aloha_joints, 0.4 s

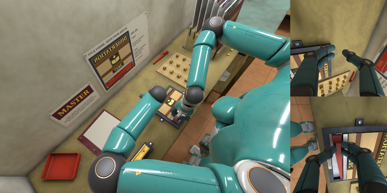R joints 105 26 -95 118 76 -70 116, 306 47 42, 12 5 -99, 99 1 13, 7, tips 0 -13 145, 12 12 146, -12 12 146. L joints 93 59 -85 121 -117 67 89, 475 111 94, 40 -11 -91, 92 1 40, 17, tips 0 18 145, 12 -16 147, -12 -17 147. Torso joints 470. Base. Camera 214 351 740, 39 -35 -85, -76 -64 -8
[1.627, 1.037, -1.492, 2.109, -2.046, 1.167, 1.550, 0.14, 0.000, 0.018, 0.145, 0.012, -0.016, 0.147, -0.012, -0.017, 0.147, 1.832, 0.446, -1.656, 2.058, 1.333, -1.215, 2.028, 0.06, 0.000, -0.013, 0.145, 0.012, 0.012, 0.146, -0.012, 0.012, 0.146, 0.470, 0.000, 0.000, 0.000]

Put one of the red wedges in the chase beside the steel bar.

[1.627, 1.037, -1.492, 2.109, -2.047, 1.167, 1.551, 0.14, 0.000, 0.018, 0.146, 0.012, -0.016, 0.146, -0.012, -0.017, 0.147, 1.834, 0.445, -1.655, 2.058, 1.337, -1.217, 2.027, 0.12, 0.000, -0.016, 0.145, 0.012, 0.016, 0.145, -0.012, 0.016, 0.146, 0.470, 0.000, 0.000, 0.000]
